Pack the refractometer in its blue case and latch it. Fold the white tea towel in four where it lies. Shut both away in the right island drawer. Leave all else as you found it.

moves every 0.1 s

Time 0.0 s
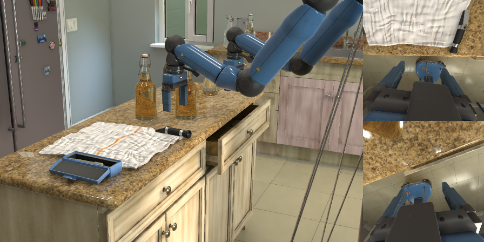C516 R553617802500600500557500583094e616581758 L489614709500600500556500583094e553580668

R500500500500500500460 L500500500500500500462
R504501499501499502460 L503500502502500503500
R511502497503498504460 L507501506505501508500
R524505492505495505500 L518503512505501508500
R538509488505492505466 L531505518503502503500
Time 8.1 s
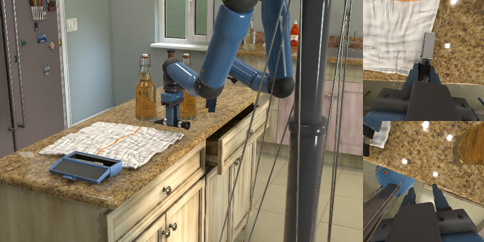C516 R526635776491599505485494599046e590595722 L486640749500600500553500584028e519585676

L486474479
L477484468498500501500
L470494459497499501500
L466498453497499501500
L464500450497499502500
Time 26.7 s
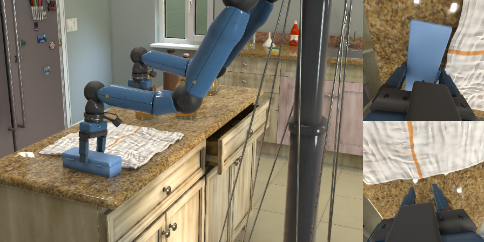C516 R452635774500600500409500542046e528582750 L419647660493599487547515587087e500588645

hold
hold
hold
L501499500
L502496500
L502493500501500499460
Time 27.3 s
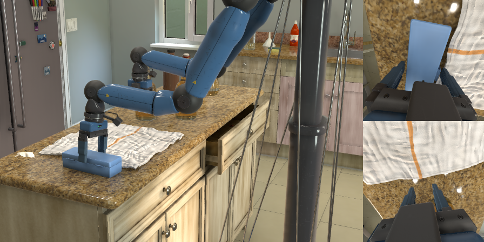C516 R452635774500600500409500542046e528582750 L419646660493599488547514587094e500589645

L501485502501503499460
L499477505500508499460
L496481510500518498500
L493489516501528497460
L492494519501534497474
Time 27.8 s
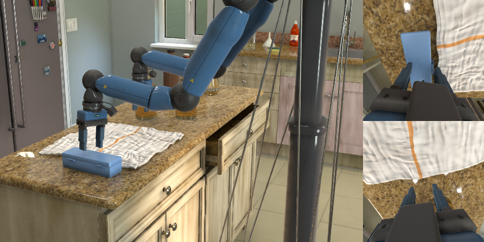C516 R452635774500600500409500542046e528582750 L417638665493599491573511567054e498587646

L492496520501538496500
L492497520501539496500
L492497521502540496500
L492497521502540496500
L493496520502539497500
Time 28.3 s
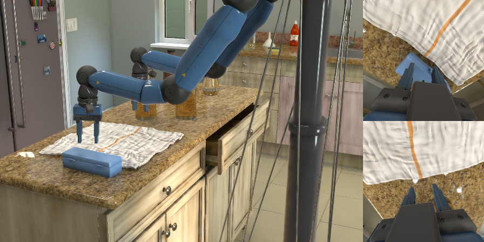C516 R452635774500600500409500542046e528582750 L413636676497600498600503499047e491582650

L494496518501535497500
L495497516501529497500
L496498511501520498500
L498499505501512499500
L499499502
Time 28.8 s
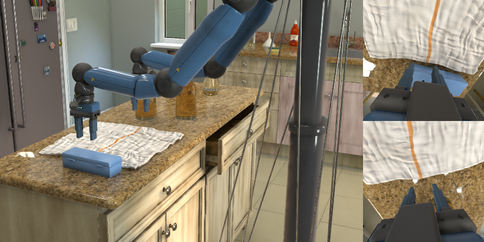C516 R452635774500600500409500542046e528582750 L411635683500600500591500459047e485578654

L500500501500502500500
hold
hold
R500504497 L502504501
R500510493500499500500 L504509501
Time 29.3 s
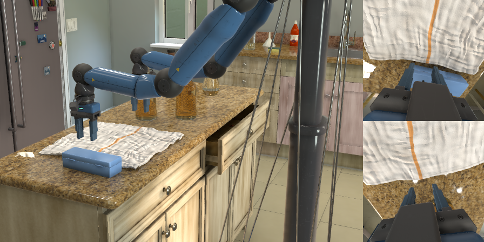C516 R452636773500600500409500542046e528583750 L411636683500600500591500458047e485578654

R499517487 L507517502500499500500
R499523483500499500500 L510523503
R498526482 L511526504
R498526484500499501500 L510526504500499500500
R499522490 L506523502
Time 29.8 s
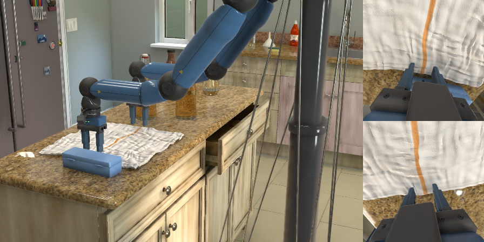C516 R451649765500600500408500540046e528583746 L416649685501600500592499460047e489580654

R500519496 L502519501
R500515499 L501514500
R500511500 L501511500
R500506500 L500506500
hold
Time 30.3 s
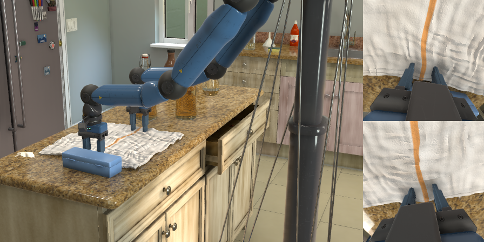C516 R451655764500600500408500540046e527583746 L416655685500600500592500460047e488580655

L501503499500500500500
R500503500500500499490 L500503500500500500490
R501503500500500500490 L500503500500500500490
R501503500500500500490 L501503499500500500490
hold
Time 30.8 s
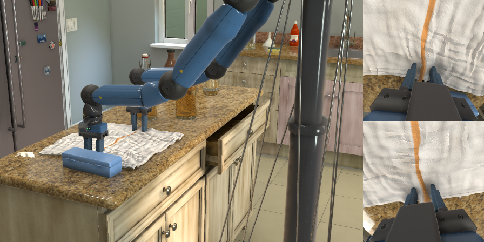C516 R451655764500600500408500540036e527583746 L417655685500600500592501460036e489580655

R499503500500500500490 L500503500500500500490
R500503500500500500490 L500503500500500499490
R500503500500500500490 L500503500500500499490
R500503500500500500490 L500503500500500500500
R500503500500500500490
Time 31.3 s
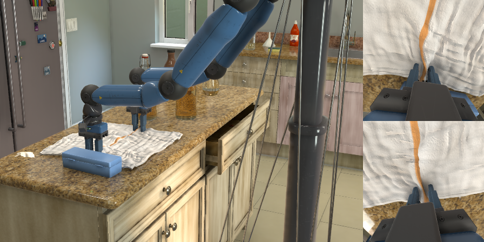C516 R451655764500600500408500540026e527583746 L417655685500600500592500460027e488580655

L500503500500500500490
L500503500500500500490
R500503500500500500492 L500503500500500500490
R500503501500500500492
R500503501500500500492
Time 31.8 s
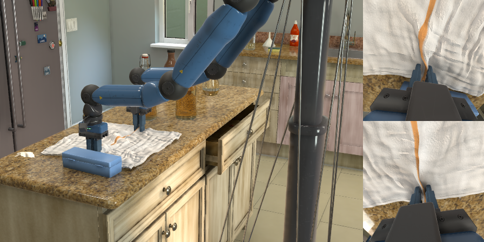C516 R451655764500600500408500540012e527583746 L417655685500600500592500460017e489580655

L500503500500500500492
R500503500500500500495 L500503500500500499492
L499503500500500499492
hold
L500503499500500500495
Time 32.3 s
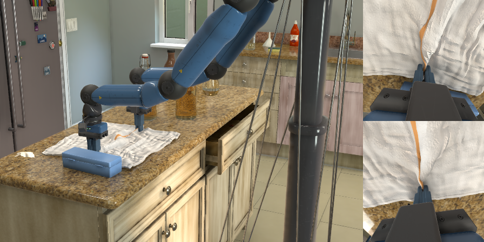C516 R451655764499600500408499540002e528583746 L416655685500600500592500460004e488580655

hold
hold
hold
hold
hold
R500496500 L500496500
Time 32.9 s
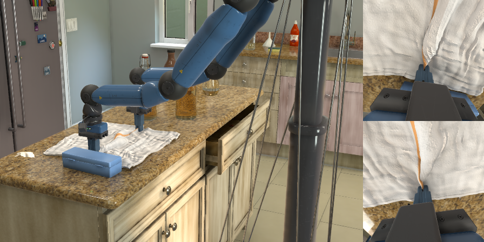C516 R451655764499600500408499540002e528583746 L416655685500600500592500460002e488580655

R500487500 L500488500
R500475500500500501500 L499475499500500501500
R501464501502500504500 L500464499501500503500
R502456501504500507500 L501456499503500506500
R502452500505500510500 L501451499504500508500
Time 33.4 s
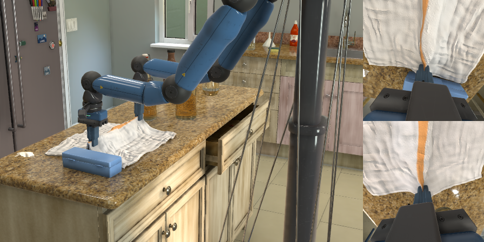C516 R451640765494600503408493540002e533586745 L416640685495600503592506460002e493583653

R501450501505500511500 L501450498504500508500
R500450501506500511500 L500450498504500508500
R500450501506500511500 L499451499504500508500
R500451502506500512500 L499451500504500508500
R500453501505500511500 L500453499504500508500
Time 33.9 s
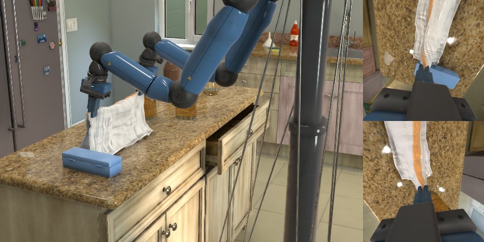C516 R451615765475596513412472538002e539589742 L416615684481598510590521461002e497586650

R501460501505500510500 L501460499504500507500
R503485499 L503486498502500504500
R507512497 L506512497
R516527493499500498500 L516527493500500499500
R527531489498500497500 L526531489499500498500
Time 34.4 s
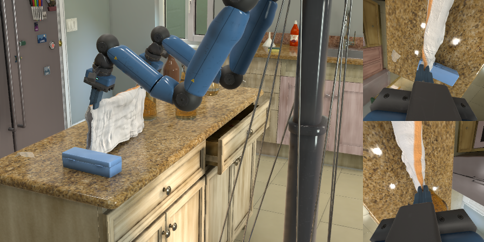C516 R455609764466592517415461536002e545592741 L420609682474596514588530462002e502589648

R534532486498500496500 L533533487499500498500
R537532485498500495500 L536532486499500498500
R537532485498500496500 L536532485499500498500
R536533485498500496500 L535533485498500497500
R536533485498500495500 L534533485498500497500
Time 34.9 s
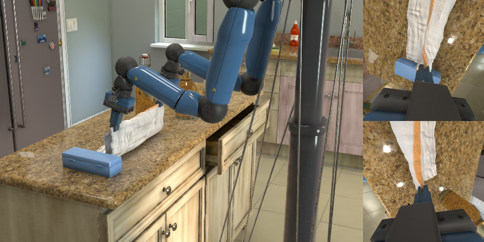C516 R472625756472595514413468537002e565597736 L436625675477597512589526462002e521596640

R535533485497500495500 L533533486499500497500
R535533485497500495500 L534533486499500497500
R535533485498500495500 L534533486499500498500
R535532486498500496500 L534532486499500498500
R533529487498500496500 L531529486499500498500
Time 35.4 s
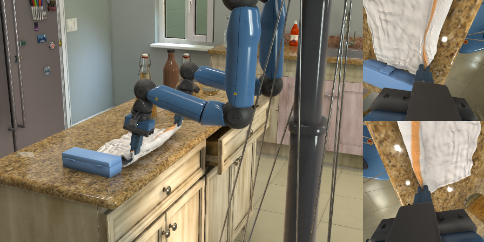C516 R493645747481598510410479539002e583597734 L457645666482598509590520461002e541597633

R525521490498500497500 L523521490499500498500
R515514493499500498528 L514514494499500498528
R506507497 L506507497
hold
L500500500
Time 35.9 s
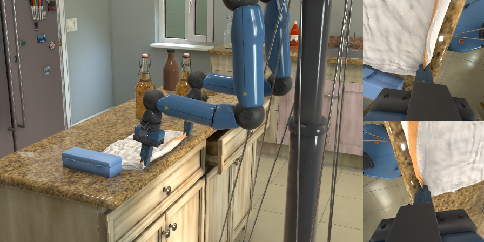C516 R501652744484598508410482539004e590596734 L464652663485599508590517461006e547597630

hold
hold
R500498500 L501499500
R500493500 L500493500
R500486499500500500516 L499486501500500500516
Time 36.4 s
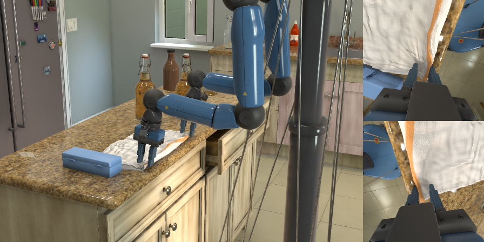C516 R501650744484598508410482539030e590596734 L464651663485599508590517461030e547597630

R498479497499502500500 L497478504500503500500
R496476494498507501500 L495475510499507500500
R490483485495516503500 L487480524498516500500
R485492476493525504500 L479488537497526499500
R481497473491531505500 L475492544496532498500
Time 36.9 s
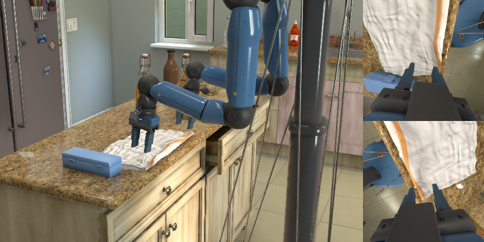C516 R498641739482598506419482555046e586597735 L460641671486599508582516445046e537597634

R480499472490533505500 L474493545496534498500
R480499471490534506500 L474493545496535499500
R481498471490535506500 L475493545497535499500
R482497471490535506500 L476492544497535499500
R482497472490535506500 L475492544496535499500
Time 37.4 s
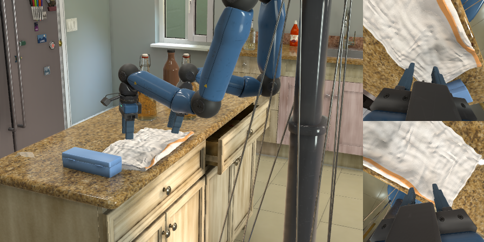C516 R487640723474597503470489595046e579597735 L446637696495600507531508405046e513592650

R481497472490534506500 L475492544496535499500
R481498473490533506500 L475492543497533499500
R482498476491529505500 L477493539497530499500
R486498479492524504500 L480494533498525499500
R491498485495517503500 L487496523499517500500
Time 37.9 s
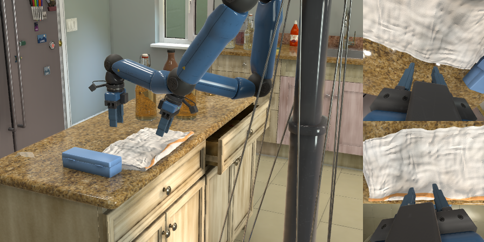C516 R476639708466594505533507594046e570597733 L432633720500600501467501406046e494578669

R495499491497510502500 L493497513499509500500
R498499495 L497498506500504500500
R500499498499502501500 L499499503
L500500500500501500500
R500500500500500500500 L500500500
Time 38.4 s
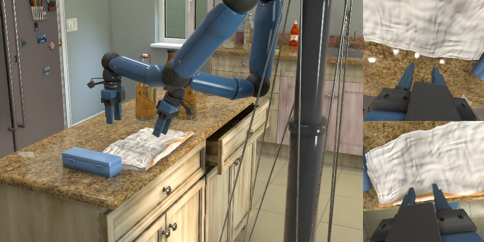C516 R475639705464593506542511590046e569597732 L430632724500600500458500409046e491574673

hold
hold
hold
hold
R502502500501499499500 L504505499500499500500
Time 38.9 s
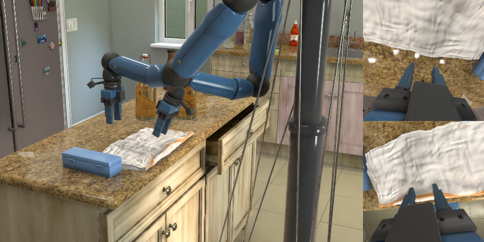C516 R474639706465593506542510590046e568597732 L430633724500600500458500409046e491574673

R503506500502499499500 L509511497
R505510500503498499500 L515519495500498500500
R507514501504497498500 L519525494500497500500
R508516501505497498500 L521529493500497500500
R507516500505497498500 L520528494500497500500
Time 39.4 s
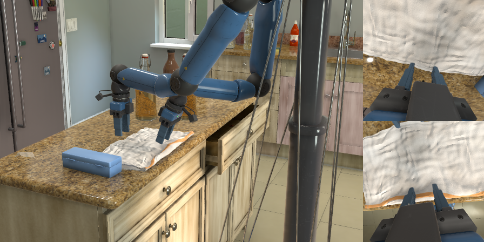C516 R477645706467594510539504592046e569597732 L438644722500600500461500408046e498580669

R505517500 L514525496
R503517501 L507521498
R501516501501500500500 L502517499
R500513500 L500513500
R500507499 L499507500
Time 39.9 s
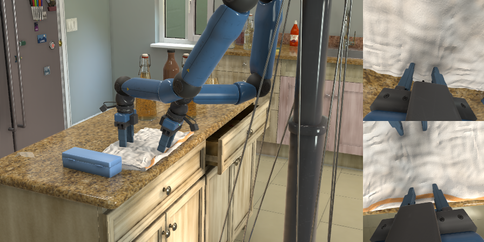C516 R478653706468594513537500593046e570597732 L442654720500600500463500407046e500582668

L500503500
R501504501500500499490 L500503500500499500490
R500504501500500499490 L500503500500500500490
R500504501500500499490 L500503500500500500490
L500503499500500500490
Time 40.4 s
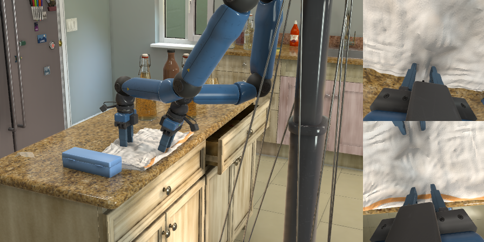C516 R479653706468594513537500593036e570597732 L442654721500600500463500407033e500582668

R501504501500500499490 L500503499500500500490
R501504501500500499490 L500503499500500500490
R500504501500500500490 L500503500500500500490
R500504501500500500490 L500503500500500500490
R501504501500500499491 L500503499500500500492
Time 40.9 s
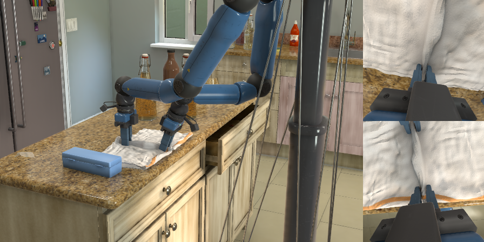C516 R479653705467594513537500593010e570597732 L442654721500600501463500407008e500582668

R500504501500500499491 L500503499500500500494
R500504502
hold
hold
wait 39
R500496501 L500496500
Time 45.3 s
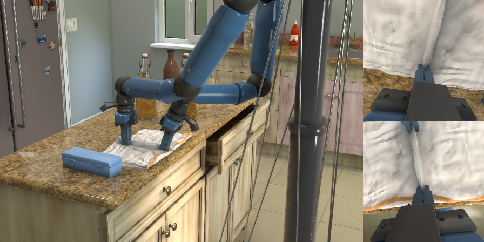C516 R479653706468594513537500593007e570597732 L442654720500600501463500407005e500582668

R500487502501499500500 L499487500500499500500
R499474507504495502500 L496473498501494503500
R499464513509490503500 L494462496503488505500
R498458519513484504500 L492456495506483507500
R495457523515481505500 L490455494507479509500
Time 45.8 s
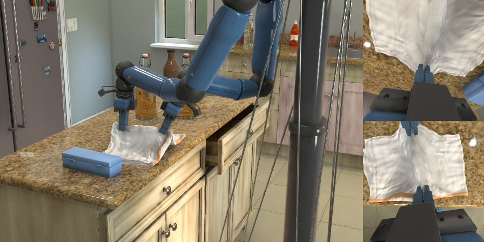C516 R478636712460590519519488597007e572597733 L439636719491599506482505402005e504585664

R489461527514480503500 L489459497508477508500
R483466530513480500500 L488465501508477505500
R478469533512480498500 L486470504508477503500
R475472535512480496500 L486473506509478503500
R474473535512480495500 L487473506509478503500
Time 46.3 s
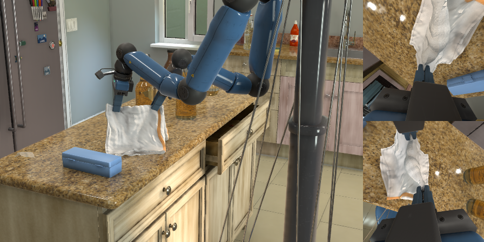C516 R467618730455586523481466592007e568597733 L432618720477596515524521405005e504586662

R475473533512481495500 L488473505509478502495
R476472533512480496500 L488472505509478502500
R476472534512480496500 L488472505509478503500
R475473534511480496500 L488473506509478503500
R476475533511480495500 L490475505509478502500
